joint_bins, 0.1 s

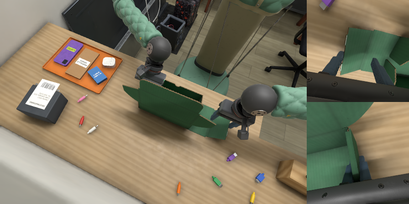R joints 35 42 -52 117 29 -82 49, 736 -170 23, 52 5 -85, 13 -99 2, 9. L joints 84 46 -103 114 79 -72 78, 678 151 55, 1 -6 -100, 14 -99 6, 66. Torso joints 740. Base. Camera 1015 1 677, -38 -17 -91, -52 85 6

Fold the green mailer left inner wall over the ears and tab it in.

128 128 128 128 128 128 128 17 129 132 130 131 130 129 125 61 128 128 128 128
